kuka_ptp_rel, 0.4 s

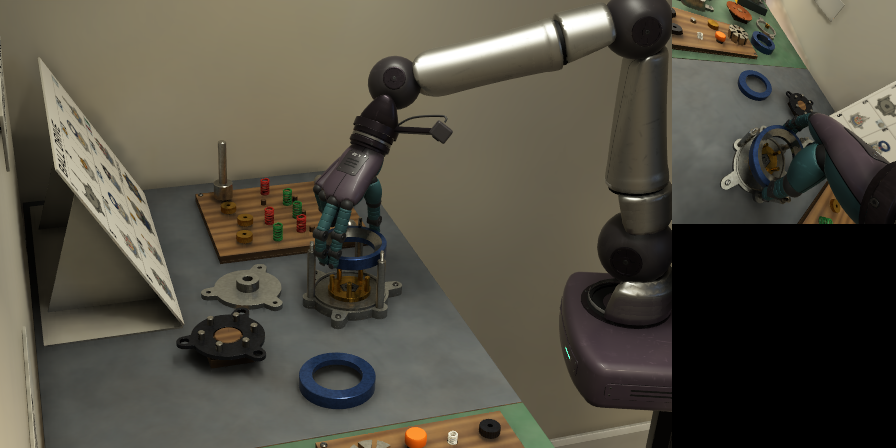R joints 26 9 32 97 28 55 -62, 494 119 81, -2 -1 -100, 57 82 -2, 94, tips 15 -7 124, 24 103 125, 6 102 126, -10 43 56, -22 42 51. Torso joints 493. Base. Camera 454 1466 844, 4 -88 -48, -100 -6 3

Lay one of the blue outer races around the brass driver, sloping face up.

PTP_REL {A1 2.41, A2 2.40, A3 3.22, A4 3.58, A5 -0.31, A6 -5.25, A7 -1.92}
GRIP(79.3)
